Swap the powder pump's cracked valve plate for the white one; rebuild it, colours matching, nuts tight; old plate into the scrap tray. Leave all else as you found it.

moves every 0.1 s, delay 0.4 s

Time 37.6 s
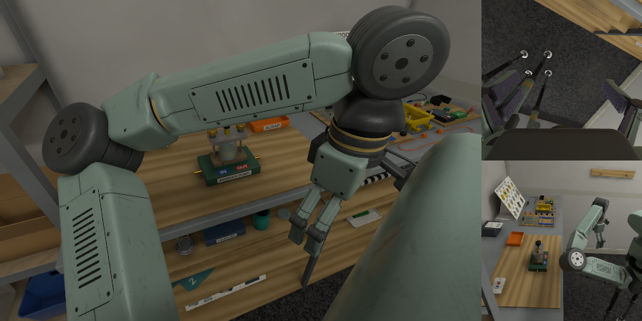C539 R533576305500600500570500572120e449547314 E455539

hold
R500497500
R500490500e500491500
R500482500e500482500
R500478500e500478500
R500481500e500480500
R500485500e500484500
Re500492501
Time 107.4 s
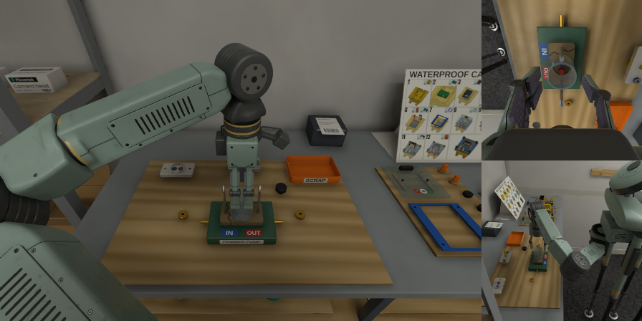C539 R500591335500600500500500600066e426554289 E500539

hold
hold
hold
R500500500500500500492
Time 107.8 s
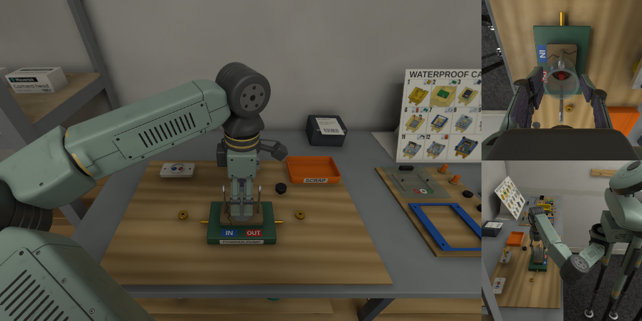C539 R500597335500600500500500600055e425557289 E500539

hold
hold
R500491500
R500481503
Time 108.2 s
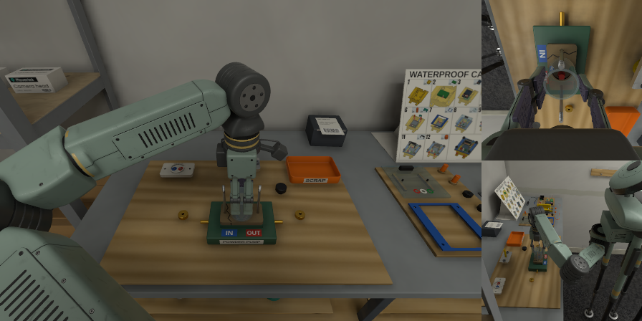C539 R500597335500600500500500600051e425557289 E500539

R500478513
R499482525
R492493537
R482504542e506503510
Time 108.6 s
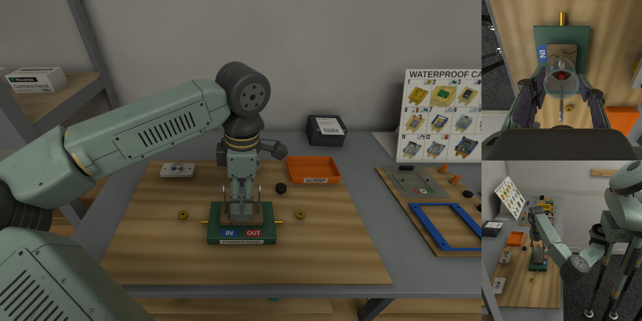C539 R500595335500600500500500600051e425556289 E500539

R470514536e498497495
R460518528e491499486
R455521522
R455526520
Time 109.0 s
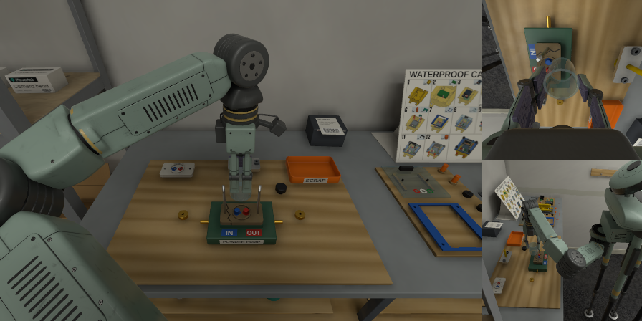C539 R499588345500600499500501600051e429553294 E500539

R465529516
R477529510
R487524505
R496517502
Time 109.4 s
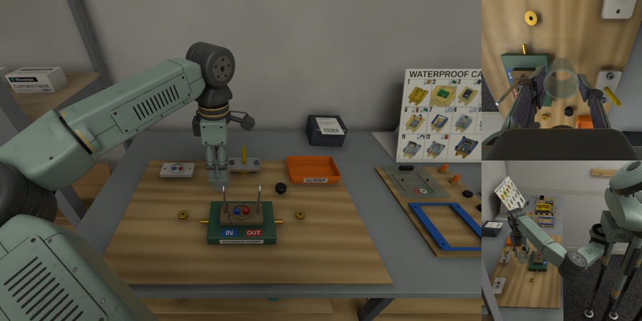C539 R483595358500600499500501600051e427554291 E500539

R500509500
hold
hold
R500501500500500500515
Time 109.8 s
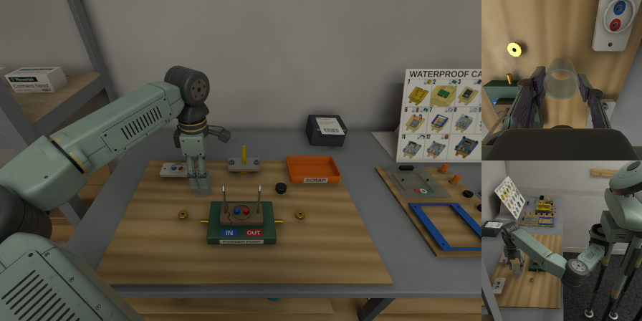C539 R472607363500600499500501600051e423561289 E500539

hold
hold
hold
hold
